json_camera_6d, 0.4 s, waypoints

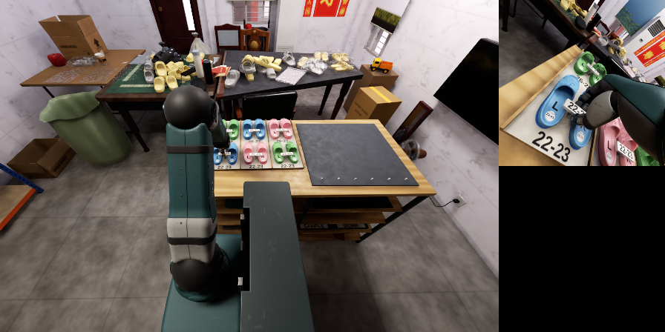R -134 -69 954, 0 62 78, 1 -78 62, 15, tips 15 31 124, 21 61 126, 5 62 125. Base. Head -90 50. Camera 746, 0 -64 -77
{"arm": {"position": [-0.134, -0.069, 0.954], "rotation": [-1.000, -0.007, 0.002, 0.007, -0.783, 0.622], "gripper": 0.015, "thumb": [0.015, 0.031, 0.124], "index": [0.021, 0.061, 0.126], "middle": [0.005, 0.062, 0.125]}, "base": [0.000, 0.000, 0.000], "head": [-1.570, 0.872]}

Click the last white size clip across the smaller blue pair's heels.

{"arm": {"position": [-0.134, -0.065, 0.958], "rotation": [-1.000, -0.007, 0.001, 0.006, -0.783, 0.622], "gripper": 0.000, "thumb": [0.018, 0.051, 0.118], "index": [0.020, 0.047, 0.121], "middle": [0.004, 0.056, 0.123]}, "base": [0.000, 0.000, 0.000], "head": [-1.569, 0.872]}
